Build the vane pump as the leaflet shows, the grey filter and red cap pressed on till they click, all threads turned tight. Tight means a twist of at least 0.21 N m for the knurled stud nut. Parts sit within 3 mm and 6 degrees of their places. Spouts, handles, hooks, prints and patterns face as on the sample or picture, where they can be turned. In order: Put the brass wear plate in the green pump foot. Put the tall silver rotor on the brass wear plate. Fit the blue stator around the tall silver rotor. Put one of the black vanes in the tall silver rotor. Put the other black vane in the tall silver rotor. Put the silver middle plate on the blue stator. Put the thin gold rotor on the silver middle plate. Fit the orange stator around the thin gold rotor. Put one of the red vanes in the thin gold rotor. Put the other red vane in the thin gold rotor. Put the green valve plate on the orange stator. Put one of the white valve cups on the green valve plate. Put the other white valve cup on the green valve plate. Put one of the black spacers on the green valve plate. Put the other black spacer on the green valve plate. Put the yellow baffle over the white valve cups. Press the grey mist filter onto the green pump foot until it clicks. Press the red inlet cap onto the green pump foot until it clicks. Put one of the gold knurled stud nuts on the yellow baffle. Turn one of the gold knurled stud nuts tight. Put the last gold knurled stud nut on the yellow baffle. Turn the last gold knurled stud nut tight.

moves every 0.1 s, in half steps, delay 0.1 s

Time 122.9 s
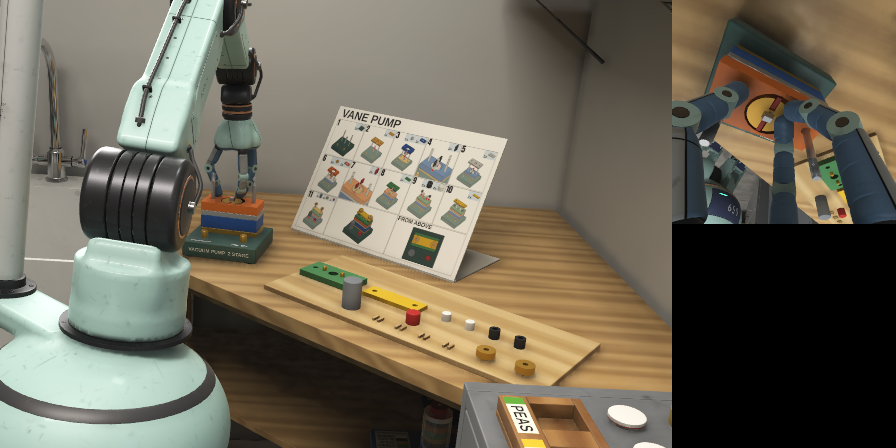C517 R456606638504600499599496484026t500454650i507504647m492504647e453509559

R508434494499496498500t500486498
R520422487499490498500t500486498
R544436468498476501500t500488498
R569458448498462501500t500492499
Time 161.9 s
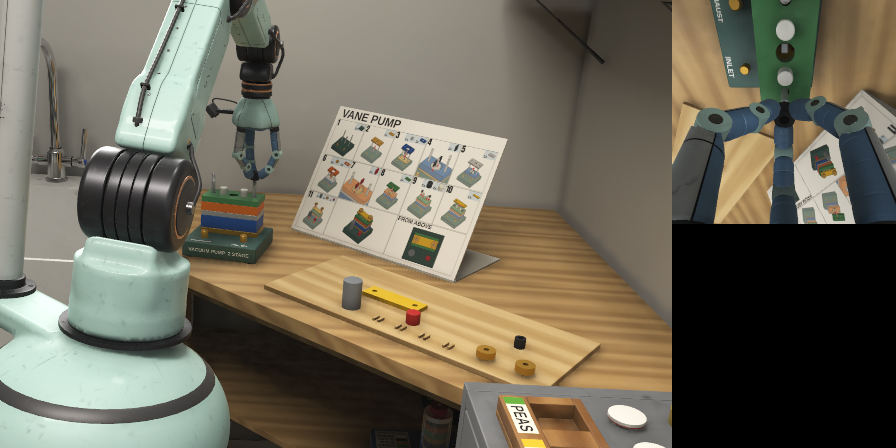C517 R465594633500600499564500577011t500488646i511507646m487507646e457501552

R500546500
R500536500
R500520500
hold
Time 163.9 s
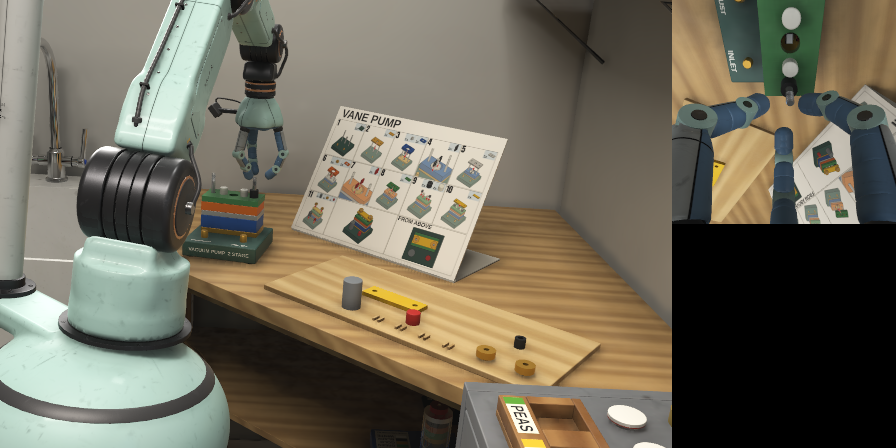C517 R468592630500600499564500577029t500477646i520511646m480511647e458499549

R590484419500506500500
R594494414498506501500
R594502417497506499500
R595508416499508498500
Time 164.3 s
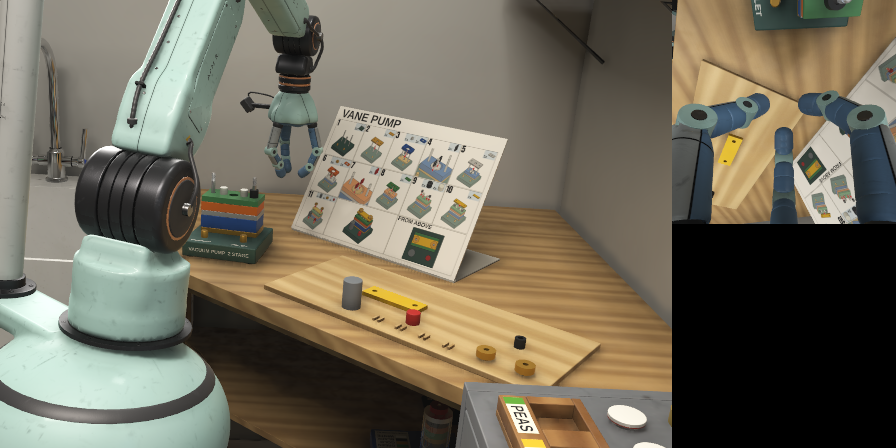C517 R486587615499600500567500574029t500477646i520511646m480511647e464491537

R594512417499508498500
R594514417499506498500
R592518418499506498500
R594520417499506498500
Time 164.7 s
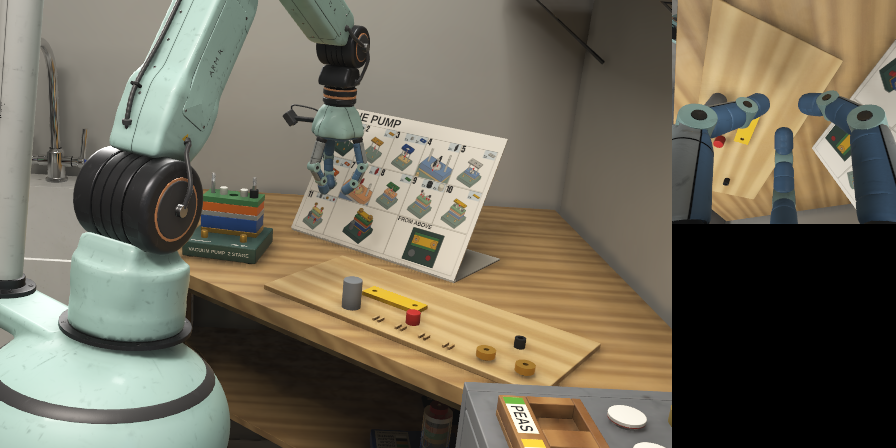C517 R507590597500600500571500570029t500477646i520511646m480511647e470488529

R592520418499506498500
R592522418499508498500
R592526418499508498500
R594528417499506498500
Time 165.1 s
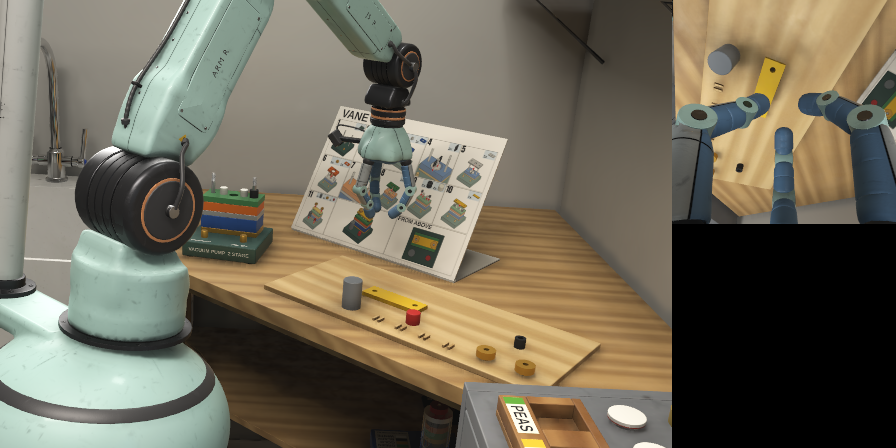C517 R528594579500600500575500567029t500477646i520511646m480511647e477488524

R592528418499506498500
R590530419499506498500
R590534419499506498500
R592536418499508498500
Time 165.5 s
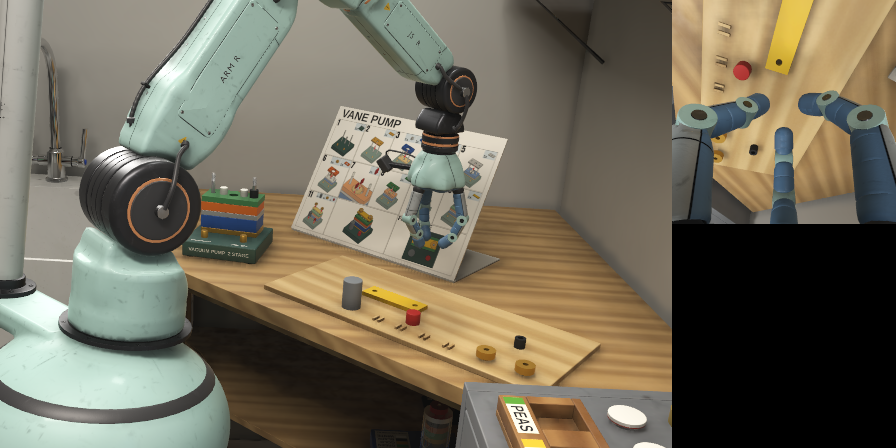C517 R548601561500600500578500563029t500477646i520511646m480511647e487491520

R590538419499508498500
R589540421499506498500
R585546426499506498500
R575550432499506498500
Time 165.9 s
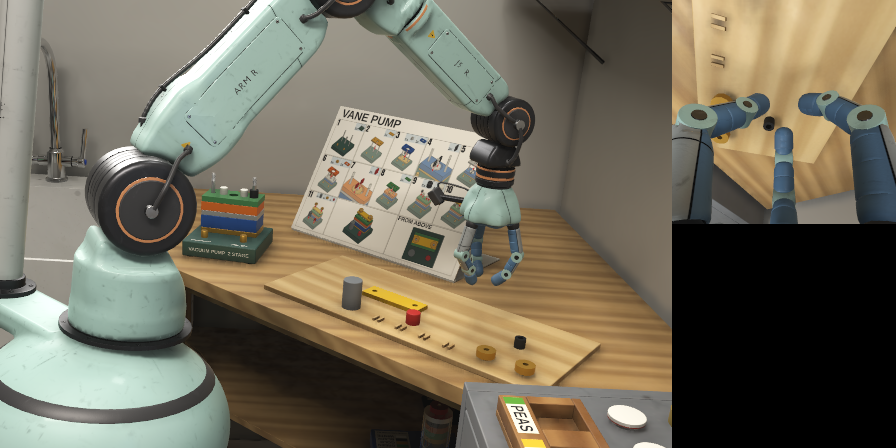C517 R568609544500600500581500559029t500477646i520511646m480511647e501499516

R553544454
R533536473
R512520489
R502508496500502500500
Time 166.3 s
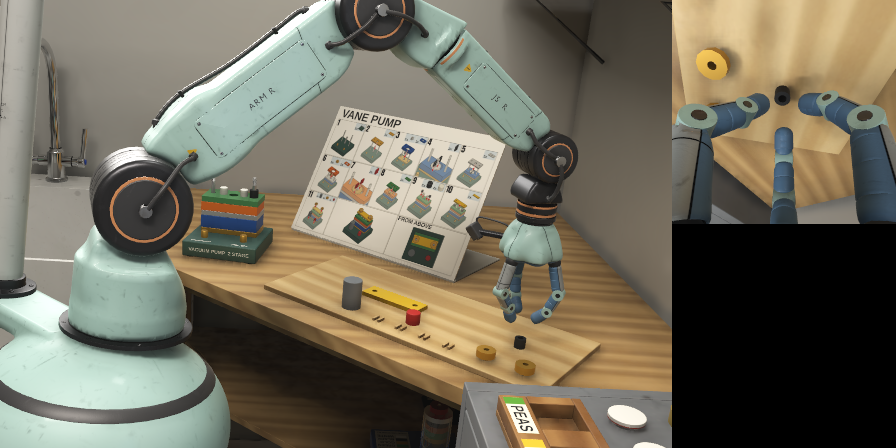C517 R581618533500600500582500557029t500477646i520511646m480511647e511508513

R498500501
hold
hold
hold
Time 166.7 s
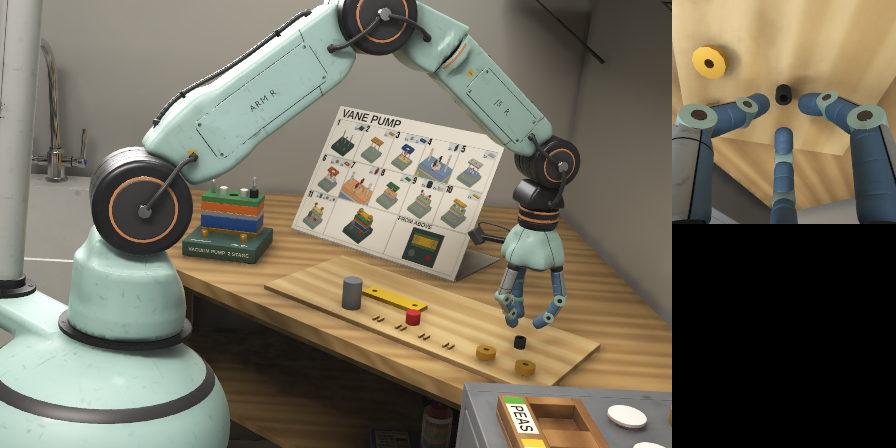C517 R581619533500600500583500556029t500477646i520511646m480511647e511508513

R500514500
R500526500
R500530500
R500526500
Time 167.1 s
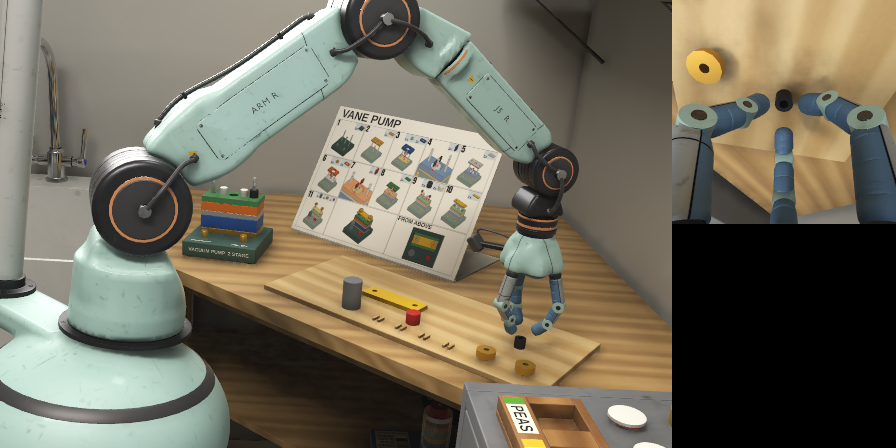C517 R581623533500600500583500556029t500477646i520511646m480511647e512510514

R500524500
R500522500
R500514500
hold
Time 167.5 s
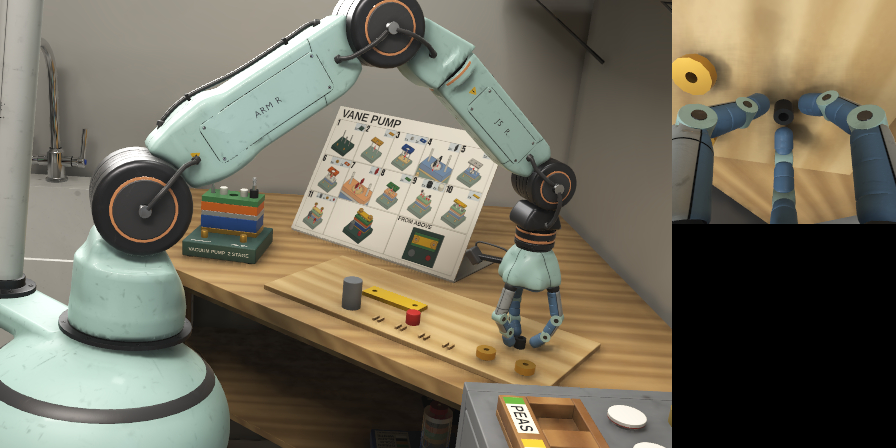C517 R581628533500600500583500556029t500477646i520511646m480511647e514512514

hold
hold
Rt500504500i496498500m504498500
hold
Rt500504500i496498500m504498500
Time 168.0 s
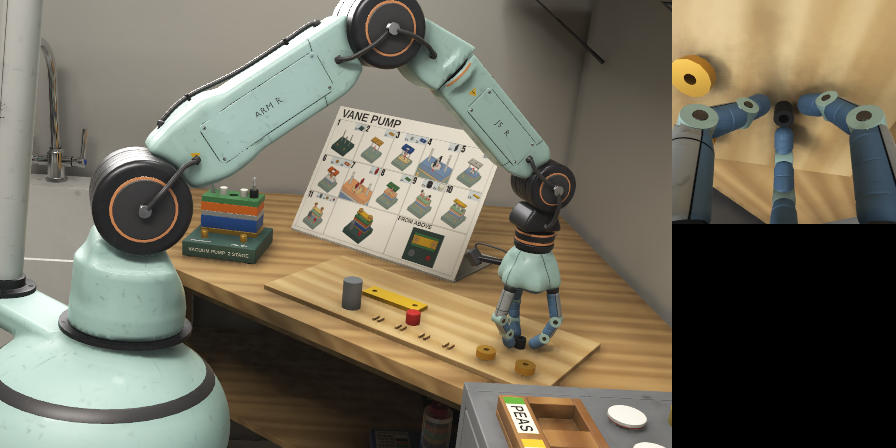C517 R581628533500600500583500556024t500480646i517510646m482510647e515512514

Rt500504500i496498500m505497500
Rt500504500i496498500
Rt500504500i496497500m505497500
Rt500504500i496497500m505497500
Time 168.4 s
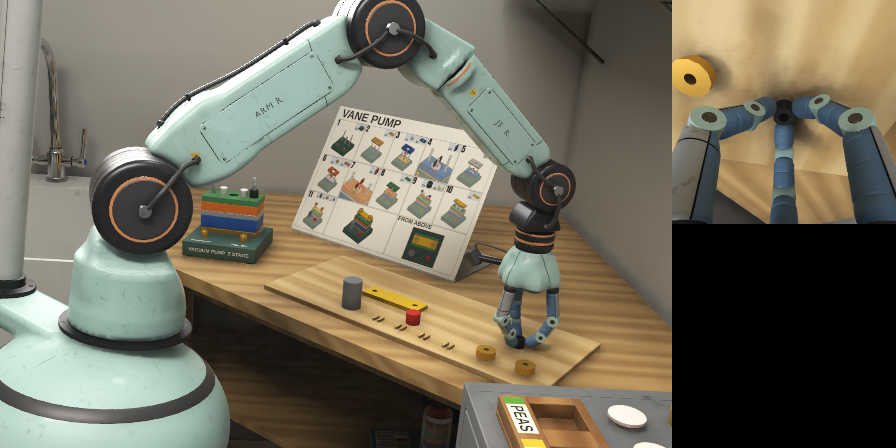C517 R581628533500600500583500556015t500484646i514508647m487508647e515512514

Rt500502499i497498498m504498498
Rt500508496i489494494m511493493
Rt500514492i482490488m518489487
R498488501t500516491i481489487m519489486
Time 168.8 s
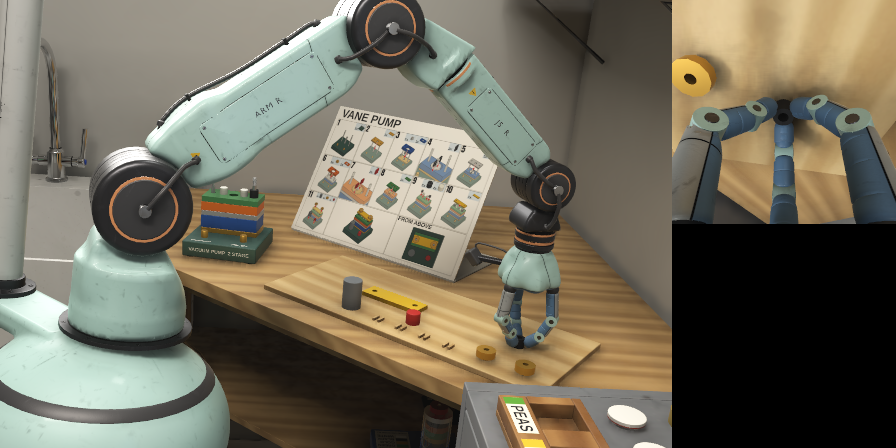C517 R581628533500600500583500556012t500485646i512507646m488507646e515512514

R497466502500498500500t500515492m518489488
R481446515500494500500i482489488
R454440536500486500500m517489489
R430440557500480500500
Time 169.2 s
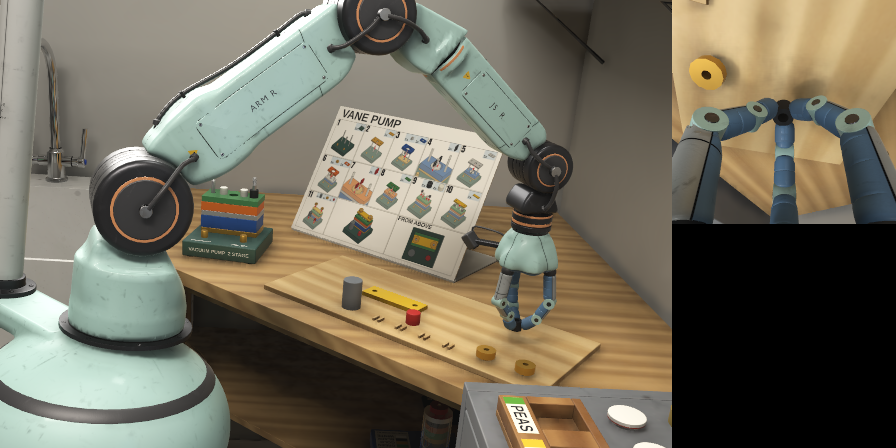C517 R578620535500600500581500559011t500486646i512507646m489507646e511508514

R413448571500476500500
R403456578500472500500
R400464577498472501500
R399468578499472503500
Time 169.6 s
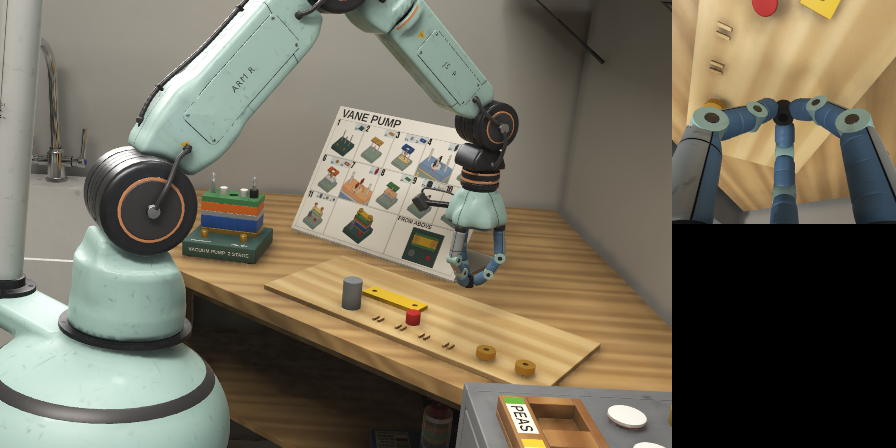C517 R558609550501600500568500573011t500486646i512507646m489507646e497496518

R398470581501472502500i483489489m516488489
R396472582501470502500
R396474582501470502500
R399476583501472502500
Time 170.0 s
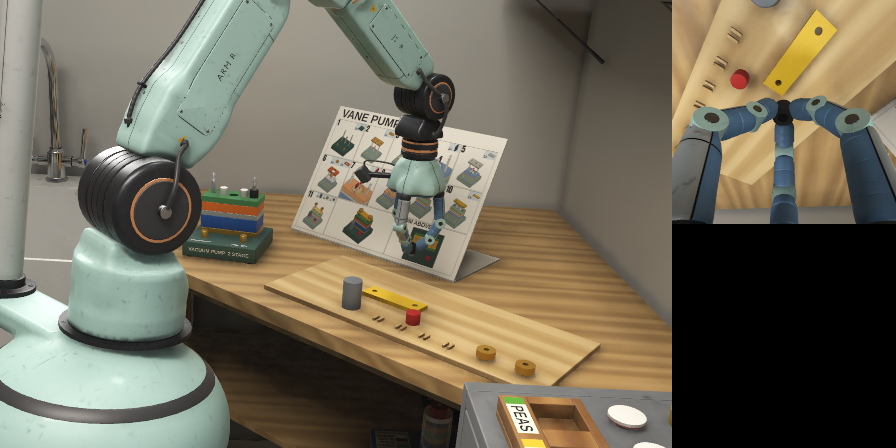C517 R533602569501600500548500588011t500486646i512507646m489507646e480488522

R399478583499470503500
R396480582499470503500
R398480581501472502500
R398482581501472502500
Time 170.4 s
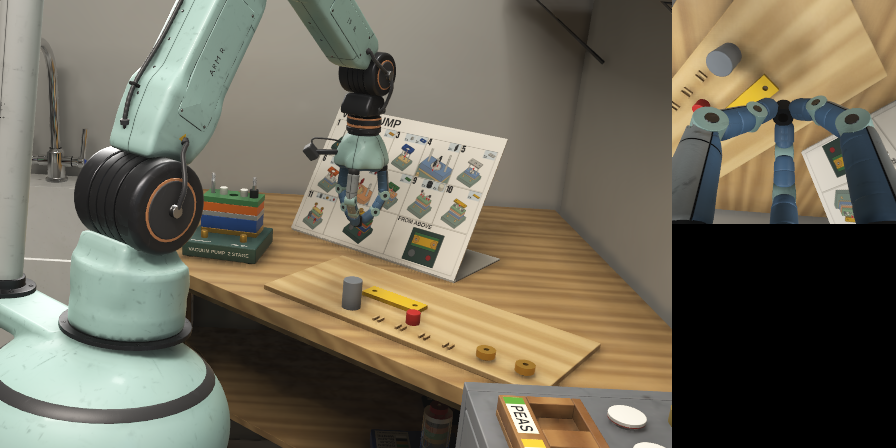C517 R510597587501600499528500596011t500486646i512507646m489507646e471486526

R396482582501470502500
R396482582501470502500
R396484582499470503500
R395484583501470502500
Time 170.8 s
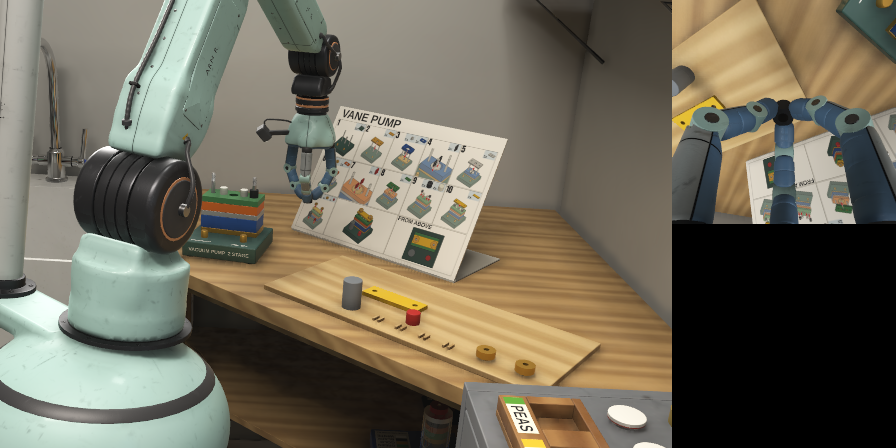C517 R487593604500600499506501600011t500486646i512507646m489507646e464488532

R398486581501472502500
R398486581501472502500
R396486582501470502500
R396486582501470502500t500515491m515487489
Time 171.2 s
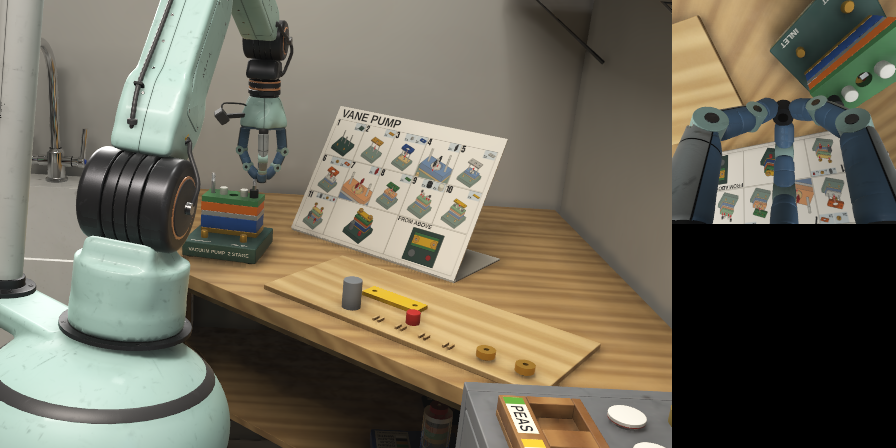C517 R464590621501600499484501599011t500486646i512507646m489507646e456493542

R403488578501472502500
R417490566501476502500
R439494546500484500500
R465496526500490500500
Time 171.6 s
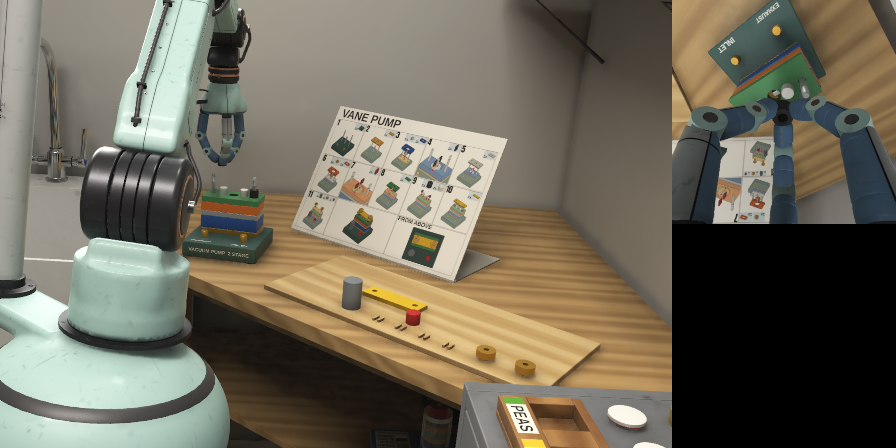C517 R447588634500600499468501595011t500485646i511507645m489506646e450499551

R486498512
hold
R502500499501500502500t500516492i484488489
hold
